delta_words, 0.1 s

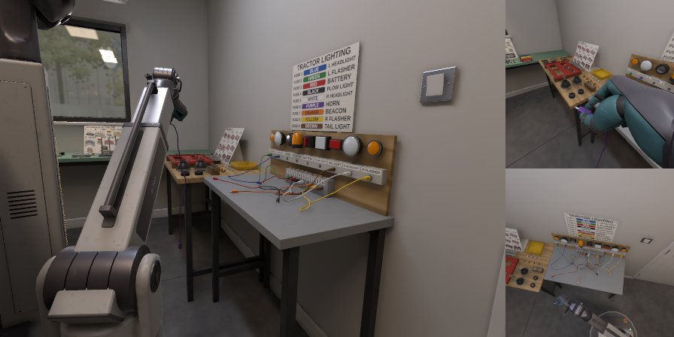R -347 -13 1052, -49 78 38, 50 -11 86, 0, tips 18 38 122, 17 60 122, 7 33 70, -8 29 65, -17 31 57. Base. Camera 1074, 0 17 99, 100 -2 0

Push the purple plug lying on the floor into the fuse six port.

R up 20 near 1t501515494i502485495m500500500r499500499l500500501 B500500500
